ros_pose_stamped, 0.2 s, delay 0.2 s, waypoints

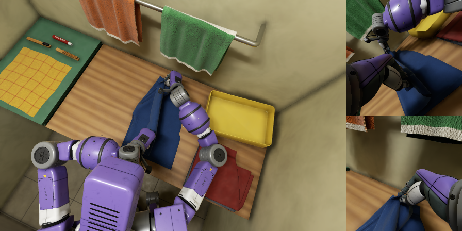R 740 -272 117, 37 32 -87, 88 -43 21, 0, tips 15 37 125, 22 51 126, 2 49 125, -13 47 121. L 429 -134 138, 9 11 -99, -77 64 0, 0, tips 16 -36 125, 22 -51 126, 7 -52 126, -12 -47 122. Base. Camera 249 -181 987, 32 -10 -94, -16 -99 5
right_pose: {position: {x: 0.7402, y: -0.2720, z: 0.1170}, orientation: {x: -0.808, y: -0.532, z: -0.250, w: 0.033}}
right_gripper: {position: 0.0000}
right_thumb: {thumb_x: 0.0145, thumb_y: 0.0373, thumb_z: 0.1246}
right_index: {index_x: 0.0221, index_y: 0.0510, index_z: 0.1259}
right_middle: {middle_x: 0.0018, middle_y: 0.0494, middle_z: 0.1246}
right_ring: {ring_x: -0.0125, ring_y: 0.0472, ring_z: 0.1214}
left_pose: {position: {x: 0.4288, y: -0.1345, z: 0.1384}, orientation: {x: -0.424, y: 0.903, z: 0.028, w: 0.065}}
left_gripper: {position: 0.0004}
left_thumb: {thumb_x: 0.0158, thumb_y: -0.0360, thumb_z: 0.1249}
left_index: {index_x: 0.0218, index_y: -0.0511, index_z: 0.1259}
left_middle: {middle_x: 0.0072, middle_y: -0.0518, middle_z: 0.1262}
left_ring: {ring_x: -0.0124, ring_y: -0.0466, ring_z: 0.1219}
base: {forward: 0.0000, left: 0.0000, turn_left: 0.000}

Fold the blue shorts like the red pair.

right_pose: {position: {x: 0.7540, y: -0.2491, z: 0.1176}, orientation: {x: -0.808, y: -0.534, z: -0.249, w: 0.024}}
right_thumb: {thumb_x: 0.0202, thumb_y: 0.0774, thumb_z: 0.1022}
right_index: {index_x: 0.0179, index_y: 0.0260, index_z: 0.1132}
right_middle: {middle_x: 0.0046, middle_y: 0.0393, middle_z: 0.1187}
left_pose: {position: {x: 0.4283, y: -0.1344, z: 0.1392}, orientation: {x: -0.428, y: 0.901, z: 0.028, w: 0.062}}
left_gripper: {position: 0.0000}
left_thumb: {thumb_x: 0.0206, thumb_y: -0.0763, thumb_z: 0.1033}
left_index: {index_x: 0.0189, index_y: -0.0272, index_z: 0.1138}
left_middle: {middle_x: 0.0047, middle_y: -0.0385, middle_z: 0.1190}
left_ring: {ring_x: -0.0124, ring_y: -0.0465, ring_z: 0.1219}
base: {forward: -0.0142, left: -0.0227, turn_left: 0.002}
